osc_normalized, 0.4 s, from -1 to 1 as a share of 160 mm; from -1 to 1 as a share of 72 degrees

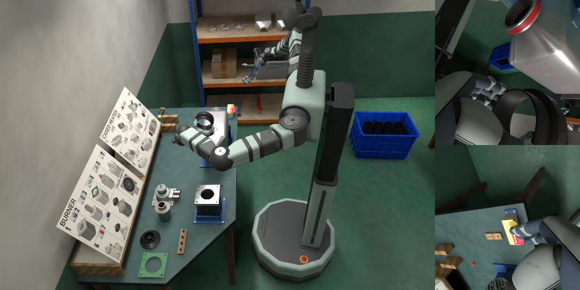R 426 -562 1015, 82 57 -4, -3 -3 -100, 81, tips 13 -19 99, 17 95 102, 3 99 100, -11 99 97. L 496 55 1089, 18 -98 -1, 74 13 66, 68, tips 13 2 105, 18 -78 105, 3 -80 105, -10 -76 102. Base. Camera 61 1170 2060, 23 -69 -68, -96 -25 -7

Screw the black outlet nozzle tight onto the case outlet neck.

[-0.001, 0.004, 0.003, 0.000, 0.000, 0.000, -1.00, 0.000, 0.000, 0.000, 0.000, 0.000, 0.000, 0.000, 0.000, 0.000, 0.000, 0.000, 0.000, -0.002, 0.002, 0.001, 0.000, 0.000, 0.000, -0.33, 0.000, 0.000, 0.000, 0.000, 0.000, 0.000, 0.000, 0.000, 0.000, 0.000, 0.000, 0.000, -0.277, 0.353, 0.017]
